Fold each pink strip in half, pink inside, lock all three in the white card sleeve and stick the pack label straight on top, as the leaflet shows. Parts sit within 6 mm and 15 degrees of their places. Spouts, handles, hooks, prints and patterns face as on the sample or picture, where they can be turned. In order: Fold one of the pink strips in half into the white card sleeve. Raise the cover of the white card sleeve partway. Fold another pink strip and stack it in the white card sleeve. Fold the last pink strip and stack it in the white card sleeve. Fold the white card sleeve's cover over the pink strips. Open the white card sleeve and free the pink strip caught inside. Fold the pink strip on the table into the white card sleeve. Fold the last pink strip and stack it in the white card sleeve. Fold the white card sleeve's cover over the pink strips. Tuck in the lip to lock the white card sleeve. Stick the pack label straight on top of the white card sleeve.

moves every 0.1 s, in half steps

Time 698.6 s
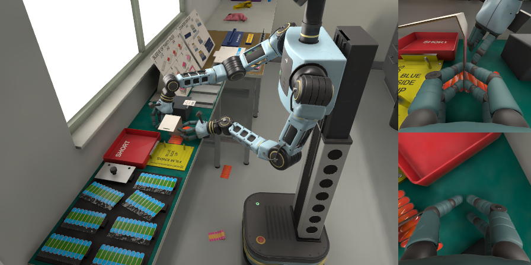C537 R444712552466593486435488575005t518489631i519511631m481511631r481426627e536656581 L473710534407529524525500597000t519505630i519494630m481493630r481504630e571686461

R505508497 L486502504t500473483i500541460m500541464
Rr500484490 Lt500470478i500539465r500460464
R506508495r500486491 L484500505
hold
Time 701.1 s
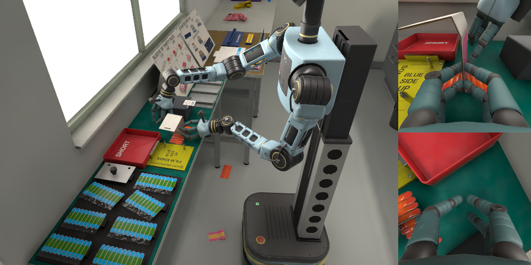C537 R445706552467593486434488574005t518489631i519511631m481511631r481418623e536656584 L475708533407528524525500597000t519504629i519493631m481493630r481504630e573686460

R514486496 L500482500
R516488495 L500484500
R516490495e505502512 L500482500
R516490495 L501482498
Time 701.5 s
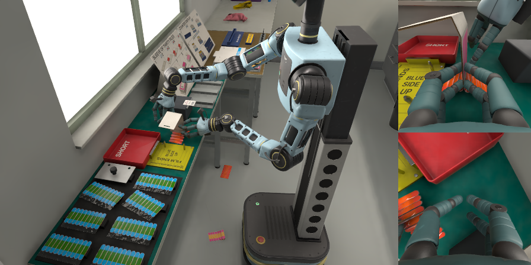C537 R447704552467593486434488574005t518489631i519511631m481511631r481423626e538657585 L474705533407528524525500597000t519504629i519493631m481493630r481504630e573686460

R516488495 L501482498
R516490496 L501484498
R511492497
L502494501
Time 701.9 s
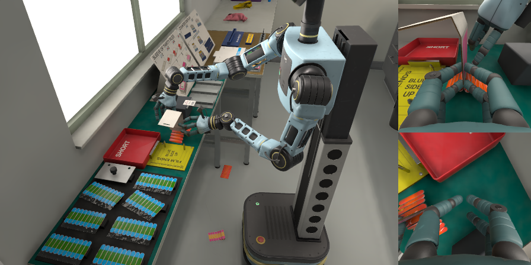C537 R449703551467593486434488574005t518489631i519511631m481511631r481423626e539658587 L474703533407528524525500597000t519504629i519493631m481493630r481504630e573686460

hold
R502498499
hold
hold
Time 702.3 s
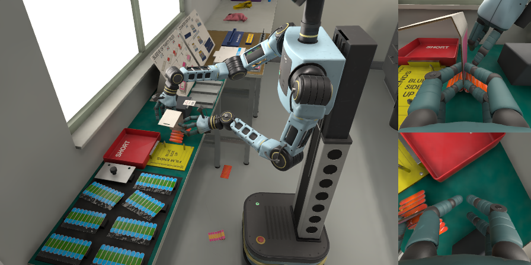C537 R449703551467593486434488574005t518489631i519511631m481511631r481423626e539658587 L474703533407528524525500597000t519504629i519493631m481493630r481504630e573686460

hold
Rt500509497i500510500
Rt500513495r500499499
Ri500510500r500498499
